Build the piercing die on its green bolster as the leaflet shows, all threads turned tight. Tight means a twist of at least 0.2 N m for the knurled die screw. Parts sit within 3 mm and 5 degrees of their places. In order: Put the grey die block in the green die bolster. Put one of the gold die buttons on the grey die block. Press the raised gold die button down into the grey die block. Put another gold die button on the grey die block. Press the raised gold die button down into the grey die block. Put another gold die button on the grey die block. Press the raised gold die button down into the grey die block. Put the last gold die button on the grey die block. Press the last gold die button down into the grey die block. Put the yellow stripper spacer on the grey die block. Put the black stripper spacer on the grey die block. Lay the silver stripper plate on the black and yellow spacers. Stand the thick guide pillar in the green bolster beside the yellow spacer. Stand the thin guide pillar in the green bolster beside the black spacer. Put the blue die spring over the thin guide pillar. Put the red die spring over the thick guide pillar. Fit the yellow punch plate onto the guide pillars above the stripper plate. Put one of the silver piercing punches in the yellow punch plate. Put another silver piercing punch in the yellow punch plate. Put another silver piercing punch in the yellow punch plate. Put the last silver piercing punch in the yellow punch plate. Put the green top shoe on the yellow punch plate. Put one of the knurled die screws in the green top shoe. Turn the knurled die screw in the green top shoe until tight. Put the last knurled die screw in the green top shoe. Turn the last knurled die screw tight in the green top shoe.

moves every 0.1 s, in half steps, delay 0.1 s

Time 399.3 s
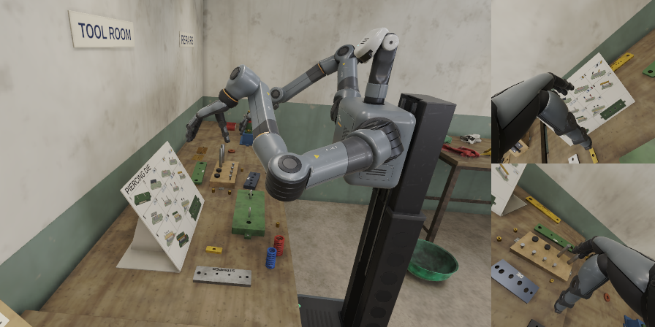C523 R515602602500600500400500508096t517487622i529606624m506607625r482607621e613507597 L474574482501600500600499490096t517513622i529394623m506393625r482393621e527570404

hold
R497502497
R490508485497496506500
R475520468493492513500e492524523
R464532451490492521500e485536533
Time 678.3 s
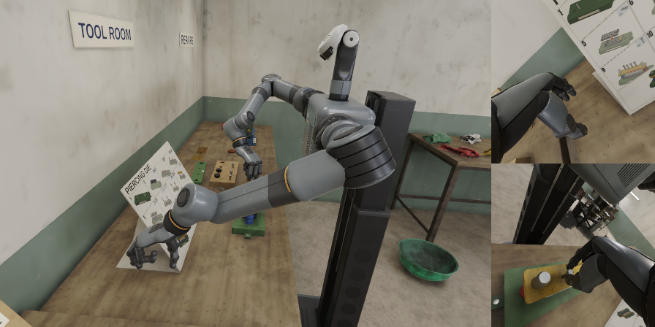C523 R513626517500600493568495427001t516534623i524558625m506545564r486543557e533544607 L451633398500600501600500495065t517494623i527413625m506413625r487460566e551542367

R500512500
R500510500
R500510500
R500510500
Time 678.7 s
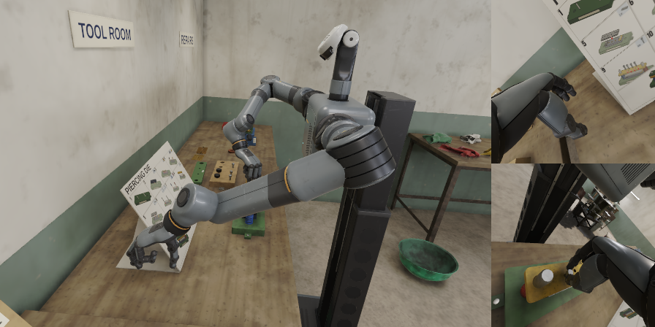C523 R513629517500600493568495427001t516534623i524558625m506545564r486543557e532545606 L451633398500600501600500495065t517494623i527413625m506413625r487460566e551542367

R500510500
R500508500
R500506500
R500500500
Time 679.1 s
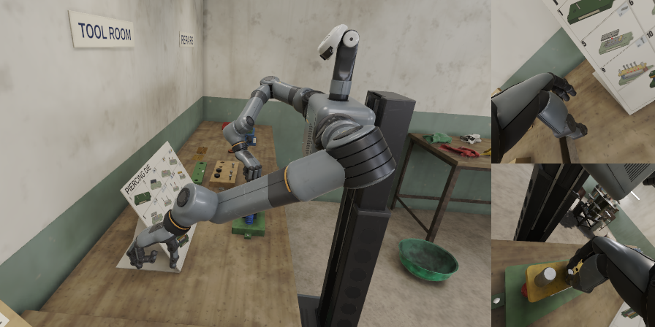C523 R513630517500600493568495427001t516534623i524558625m506545564r486543557e532546606 L451632398500600501600500495065t517494623i527413625m506413625r487460566e551542367

hold
Rt503509498i499489496
hold
hold
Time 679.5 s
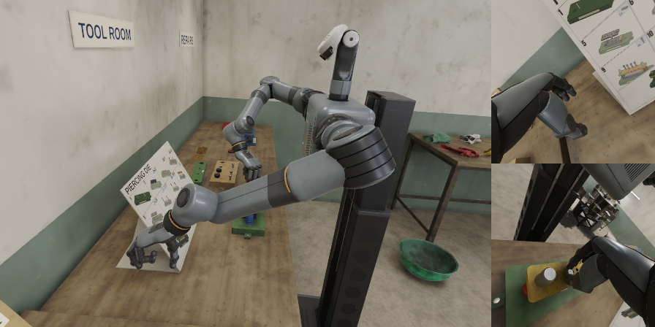C523 R513630517500600493568495427001t516534623i524558625m506545564r486543557e532546606 L451633398500600501600500495065t517494623i527413625m506413625r487460566e550542367

hold
Rt502506499i499493498
Rt501502500i500498500
Rt500499500i500501500
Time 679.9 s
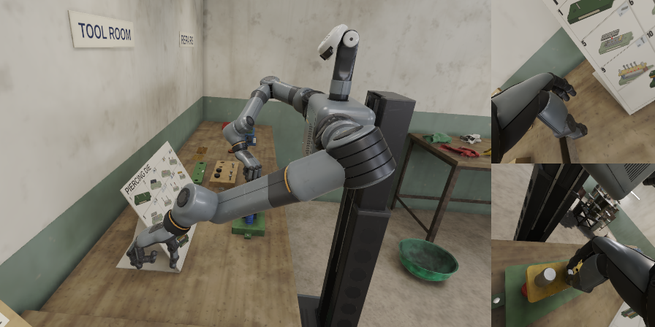C523 R513630517500600493568495427001t516534623i524558625m506545564r486543557e532546606 L451633398500600501600500495065t517494623i527413625m506413625r487460566e551542367

Rt500498500i500501500
Ri500502499
Rt500497500i500502500
Rt501494500i501507499m500499503r500499502
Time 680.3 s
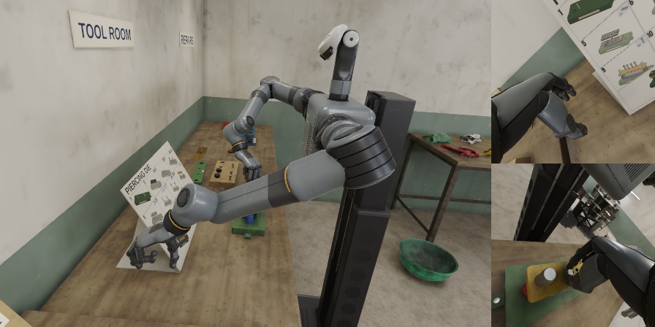C523 R513630517500600493568495427004t516532623i525560625m506545564r486543557e532546606 L451633398500600501600500495065t517494623i527413625m506413625r487460566e551542367

Rt501492500i501506500m500499507r500499505
Rt501492501m500498507r500499505
Rt500493500i500501500m500500507r500499505
R500500500t500495501m500500505r500499505
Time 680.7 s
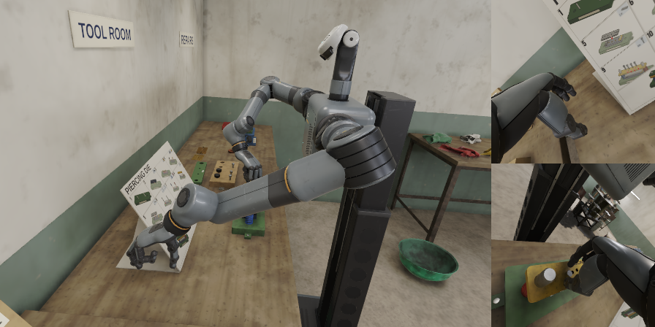C523 R513630517500600493568495427012t517527623i525566625m506543570r487542561e532546606 L451633398500600501600500495065t517494623i527413625m506413625r487460566e551542367

R500496500r500499504
R499492501t500497501r500499503
Rt500502500
Rt500505500
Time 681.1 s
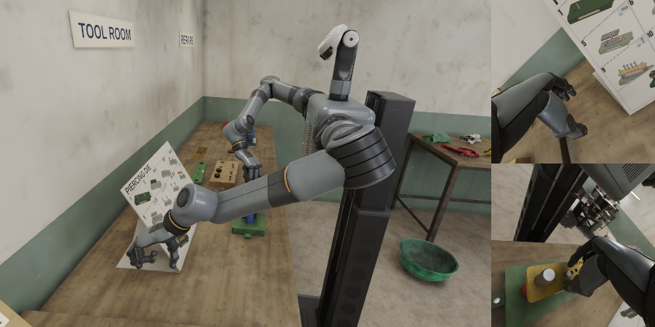C523 R513629517500600493568495427016t517522624i525565625m506544574r487540566e532546606 L451633398500600501600500495065t517494623i527413625m506413625r487460566e551542367

hold
hold
R500490500t500499500i500502500
R497478503
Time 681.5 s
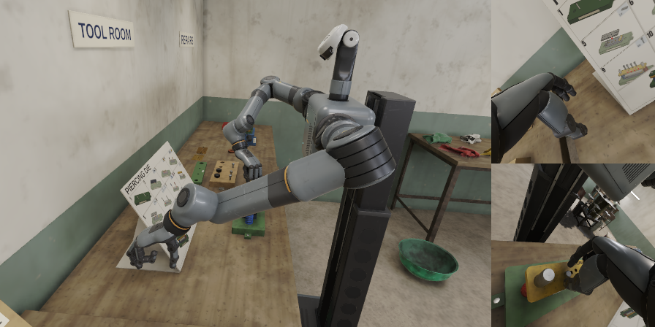C523 R513629517500600493568495427011t517527624i525565625m506544574r487540566e532545606 L451633398500600501600500495065t517494623i527413625m506413625r487460566e551542367

R483468512i500502500
R466466523
R443476539
R423490554500502497500
